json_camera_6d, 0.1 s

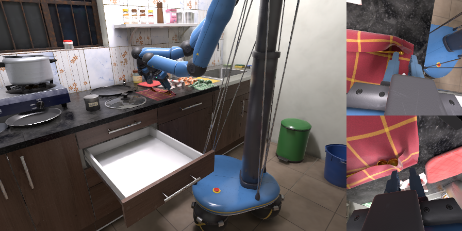R -170 -244 1453, 26 68 68, -65 -39 65, 23. L -37 -185 1317, 46 62 64, 66 25 -71, 22. Base. Camera 1182, -4 -93 -37
{"right": {"position": [-0.170, -0.244, 1.453], "rotation": [-0.710, 0.617, -0.340, -0.653, -0.394, 0.647], "gripper": 0.023}, "left": {"position": [-0.037, -0.185, 1.317], "rotation": [0.600, -0.746, 0.288, 0.656, 0.254, -0.710], "gripper": 0.022}, "base": [0.000, 0.000, 0.000]}

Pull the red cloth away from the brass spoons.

{"right": {"position": [-0.166, -0.240, 1.456], "rotation": [-0.716, 0.593, -0.368, -0.650, -0.374, 0.661], "gripper": 0.026}, "left": {"position": [-0.037, -0.185, 1.317], "rotation": [0.600, -0.747, 0.287, 0.656, 0.254, -0.711], "gripper": 0.022}, "base": [0.000, 0.000, 0.000]}
